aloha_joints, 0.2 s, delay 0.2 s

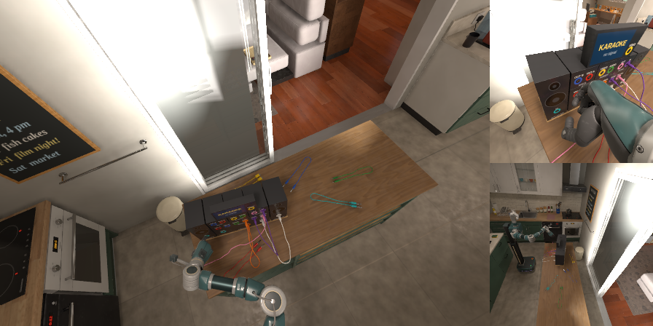R joints 96 30 -89 87 -131 84 -57, 709 -82 1108, 42 30 -86, 58 -82 -1, 13, tips 17 27 106, 17 66 108, 6 43 74, -10 40 66, -21 39 59. Torso joints 709. Base. Camera 350 -352 2213, 53 -9 -84, -39 -91 -14
[1.676, 0.521, -1.546, 1.514, -2.279, 1.469, -0.992, 0.13, 0.017, 0.027, 0.106, 0.017, 0.066, 0.108, 0.006, 0.043, 0.074, -0.010, 0.040, 0.066, -0.021, 0.039, 0.059, 0.709, 0.000, 0.000, 0.000]

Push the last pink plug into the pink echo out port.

[1.574, 0.596, -1.569, 1.621, -2.333, 1.226, -1.096, 0.13, 0.017, 0.027, 0.106, 0.017, 0.066, 0.108, 0.006, 0.044, 0.073, -0.010, 0.040, 0.066, -0.021, 0.039, 0.059, 0.709, 0.000, 0.000, 0.000]
